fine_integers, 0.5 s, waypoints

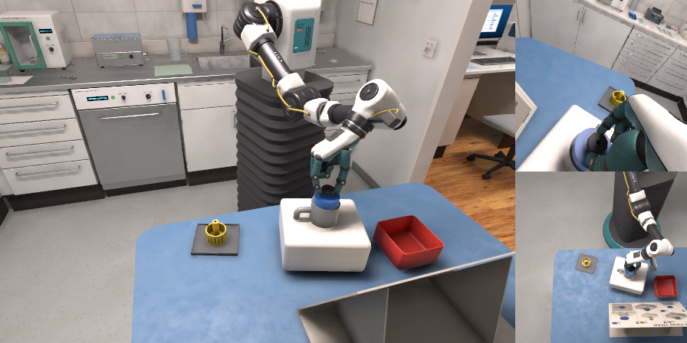R 575 -328 195, 23 -11 -97, -45 -89 0, 15, tips 15 26 125, 15 69 126, 6 43 74, -10 40 66, -21 39 60. Base. Camera 969 -798 623, -69 47 -55, 55 83 2
57523,-32822,19460,29769,-7060,3923,1456,1497,2632,12508,1481,6853,12600,605,4324,7396,-971,3991,6578,-2103,3893,5953,0,0,0

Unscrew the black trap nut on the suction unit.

57534,-32907,19438,30872,-2693,3774,0,1601,4247,12068,1708,5242,12161,612,4335,6922,-968,3987,6096,-2065,3946,5535,8,6,3
